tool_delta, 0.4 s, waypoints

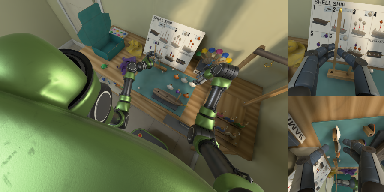R 375 607 429, -26 95 20, -54 3 -84, 35, tips 0 -27 145, 12 25 146, -12 25 147. L 80 579 644, 45 13 88, 89 -1 -45, 1, tips 0 9 145, 12 -9 147, -12 -9 147. Base. Camera 1492, 0 90 44, 100 0 0

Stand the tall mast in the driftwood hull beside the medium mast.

R500500500500500500501t500500500i500501500m500501500 L503614375496498509499t500482491i500515493m500515493 B500500500
